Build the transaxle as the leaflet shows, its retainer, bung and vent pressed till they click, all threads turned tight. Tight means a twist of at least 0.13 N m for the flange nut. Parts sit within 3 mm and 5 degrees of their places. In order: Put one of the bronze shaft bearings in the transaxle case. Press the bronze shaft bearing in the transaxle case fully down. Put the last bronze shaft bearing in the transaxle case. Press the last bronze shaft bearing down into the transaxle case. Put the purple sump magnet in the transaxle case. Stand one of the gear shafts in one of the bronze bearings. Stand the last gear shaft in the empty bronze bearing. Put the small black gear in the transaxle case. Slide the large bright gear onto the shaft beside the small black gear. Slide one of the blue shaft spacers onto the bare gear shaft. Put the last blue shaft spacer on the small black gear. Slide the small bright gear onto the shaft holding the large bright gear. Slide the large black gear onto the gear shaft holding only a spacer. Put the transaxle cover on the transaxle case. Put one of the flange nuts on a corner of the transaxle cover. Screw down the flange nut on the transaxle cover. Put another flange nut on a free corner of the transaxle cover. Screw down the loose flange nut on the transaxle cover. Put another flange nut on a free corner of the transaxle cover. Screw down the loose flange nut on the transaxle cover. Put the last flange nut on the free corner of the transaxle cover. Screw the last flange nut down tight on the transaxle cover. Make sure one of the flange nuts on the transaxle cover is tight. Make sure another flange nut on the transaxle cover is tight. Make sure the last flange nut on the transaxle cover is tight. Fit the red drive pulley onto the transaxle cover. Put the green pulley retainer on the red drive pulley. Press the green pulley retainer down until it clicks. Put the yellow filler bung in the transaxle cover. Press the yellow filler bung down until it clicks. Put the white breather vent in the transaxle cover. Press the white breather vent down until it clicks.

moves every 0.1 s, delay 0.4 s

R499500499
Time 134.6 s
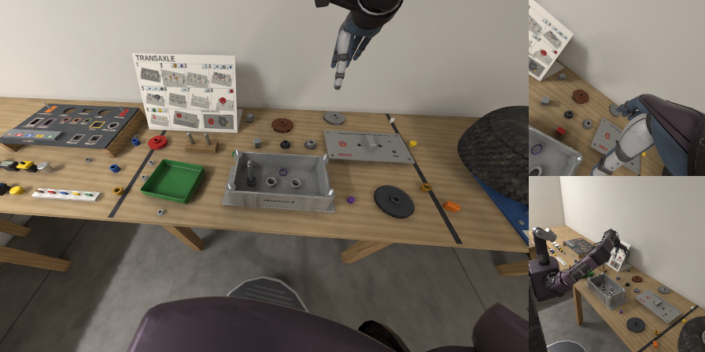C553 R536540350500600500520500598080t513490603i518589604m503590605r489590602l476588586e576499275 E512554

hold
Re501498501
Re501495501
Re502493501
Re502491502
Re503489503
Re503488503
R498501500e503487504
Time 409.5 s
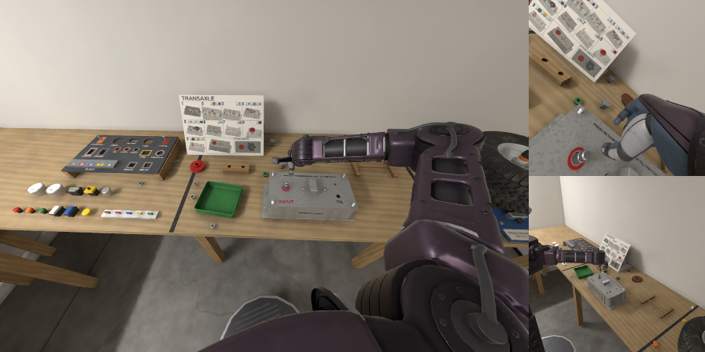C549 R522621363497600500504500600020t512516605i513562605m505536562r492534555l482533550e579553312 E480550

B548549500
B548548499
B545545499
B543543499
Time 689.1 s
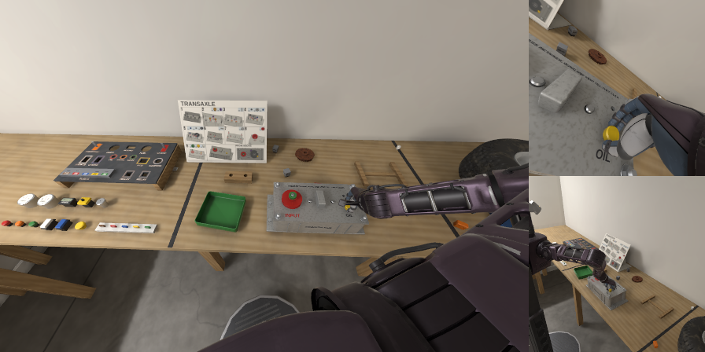C549 R573635331500600500529500596021t513519604i520553606m505554605r492536548l482535543e604541282 E480550

R499497500r500498503l500500502
R499492500r500499503l500500501
R499489499l500500501
R499491498l500500501
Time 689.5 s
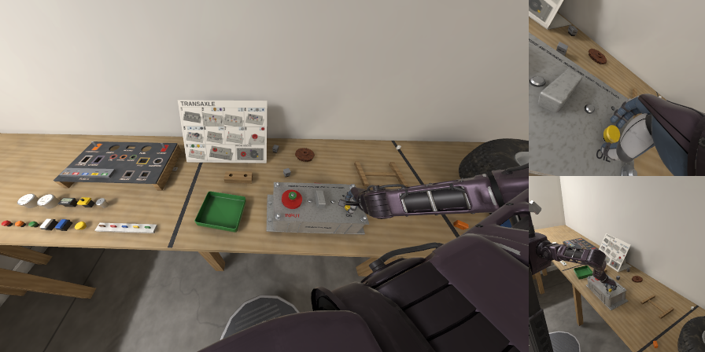C549 R573635331500600500529500596032t513516604i520561606m505561605r492535550l482533545e604542282 E480550

R500494498r500500501l500500501
Rr500501502l501500502
hold
hold
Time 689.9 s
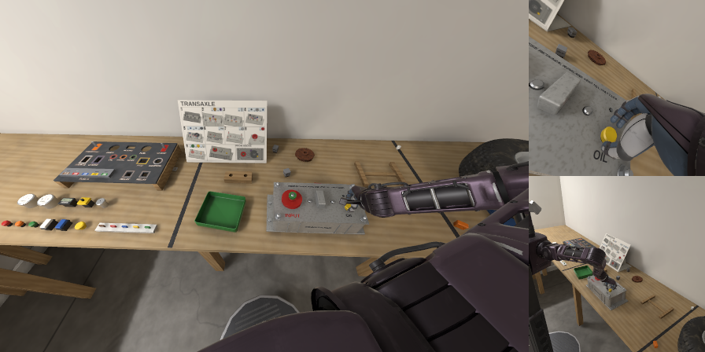C549 R573633331500600500529500596030t513518604i520561606m505561605r492533554l482533547e603539282 E480550

hold
Rt499505500i500494500m500495500
hold
Ri500494500m500494500
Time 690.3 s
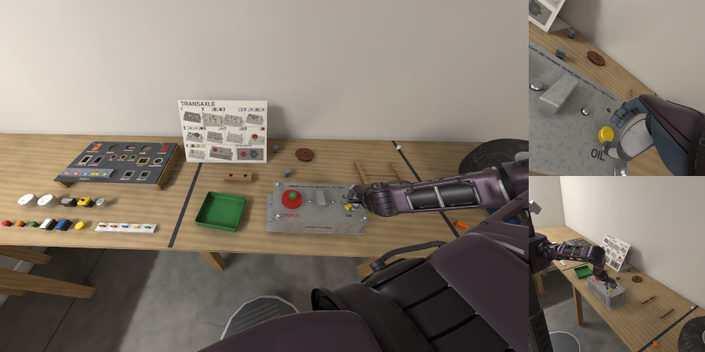C549 R574631331500600500529500596030t513518604i520561606m505561605r492534556l482533549e603537282 E480550

Rt500504500i500494500m500494500
Rt500504500i500494500m500494500
Rt500504500i500494500m500494500
Rt500504500i500493500m500494500
Rt500504500i500493500m500494500
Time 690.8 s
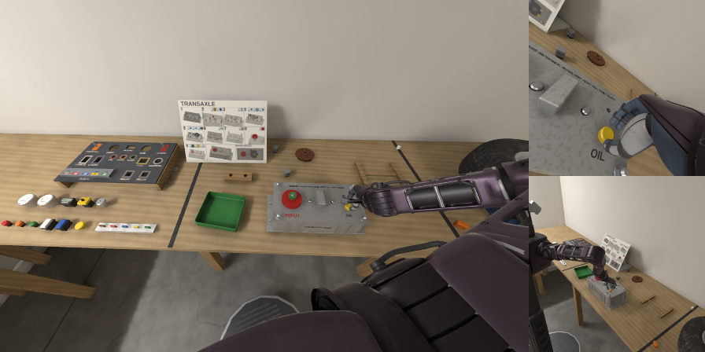C549 R574631331500600500529500596021t512522604i520555606m505556606r492534556l482533550e603537282 E480550

Rt500504500i500493499m500494499
Rt500505500m500495499
Rt500505500
R498501500t500505500
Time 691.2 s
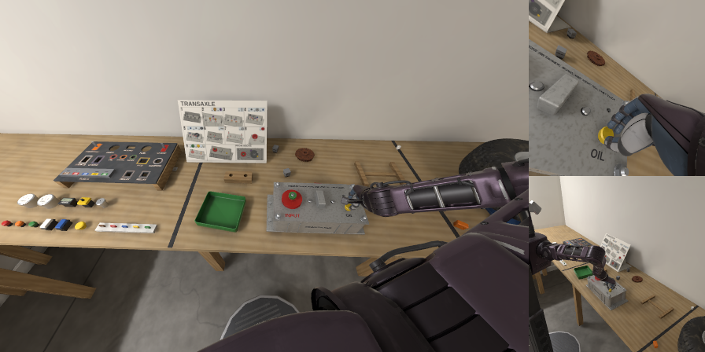C549 R574631331500600500529500596009t513527604i520548606m505549606r492534556l482533550e603537282 E480550

R498503500t500505500
R499505500t500504499i499498500m500499500r500500499
R500507499t501509497i498496499m500496499r500500498l500500499
R501510499t501513495i498494498m500494498r500500497l500500498
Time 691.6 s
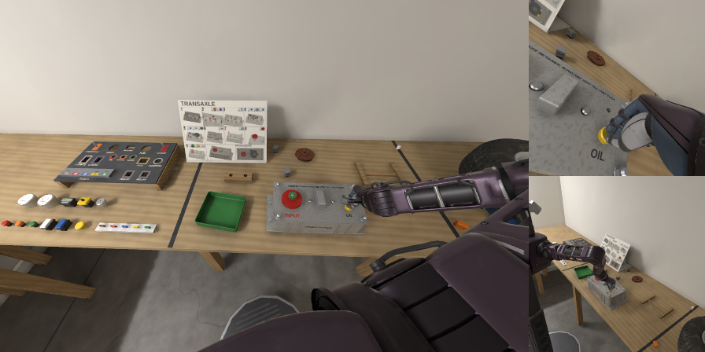C549 R574631331500600500529500596000t513532605i520541605m505542605r492534556l482533550e603537282 E480550

R502512499500500500500
R503515499t501510496i499496498m500497498r500500498l500500498
R503517498t501509497i499498499m500499499r500500498l500500498
R502517499t501508497r500500498
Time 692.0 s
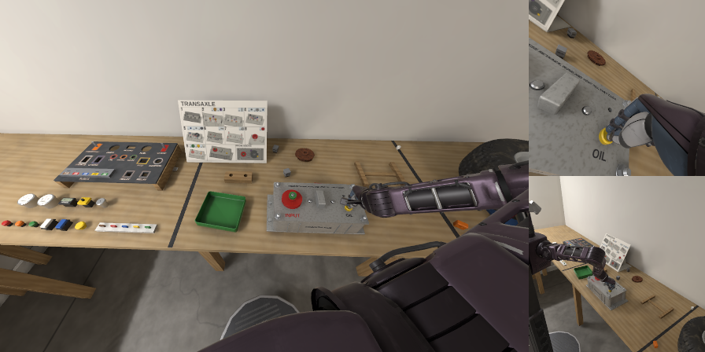C549 R574633331500600500529500596000t513534605i520541605m505541605r492534555l482533549e603538282 E480550

R503519499t501510496i498496498m499495498r500500498l500500498
Rt501510496r500500498
Rr500500498l500501498
Rr500500498
